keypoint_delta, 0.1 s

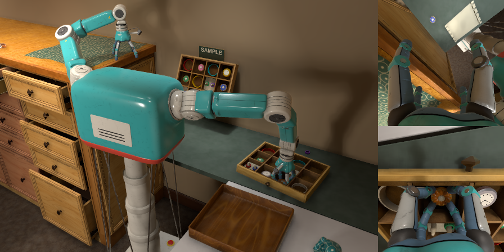R 408 1001 1218, -1 100 -1, -8 1 100, 34, tips 0 -23 123, 24 0 123, 0 24 123, -23 0 122. L -347 560 1734, 0 100 0, 89 0 -45, 126, tips 0 73 123, 73 0 123, 0 -73 123, -73 0 123. Base. Camera 1021, -1 50 87, 100 2 0

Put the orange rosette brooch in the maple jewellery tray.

R500500499499501505500501496t500499500i501500500r500500500 L500500500 B500500500
